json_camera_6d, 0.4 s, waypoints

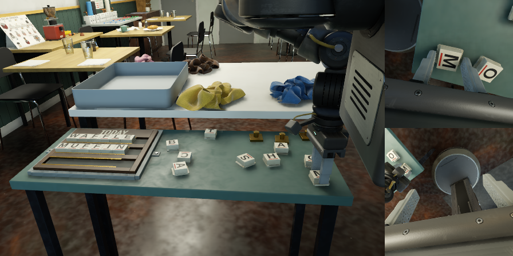R 497 -140 498, 5 91 42, 87 17 -46, 110. L 308 107 716, 5 91 42, 3 -42 91, 44. Base. Camera 437, -5 -91 -42
{"right": {"position": [0.497, -0.140, 0.498], "rotation": [0.491, -0.385, 0.781, 0.870, 0.169, -0.463], "gripper": 0.110}, "left": {"position": [0.308, 0.107, 0.716], "rotation": [-0.998, 0.032, 0.049, 0.031, -0.420, 0.907], "gripper": 0.044}, "base": [0.000, 0.000, 0.000]}

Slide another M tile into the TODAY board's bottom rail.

{"right": {"position": [0.497, -0.140, 0.498], "rotation": [0.491, -0.386, 0.781, 0.870, 0.169, -0.463], "gripper": 0.110}, "left": {"position": [0.307, 0.107, 0.715], "rotation": [-0.998, 0.033, 0.050, 0.031, -0.422, 0.906], "gripper": 0.023}, "base": [0.000, 0.000, 0.000]}
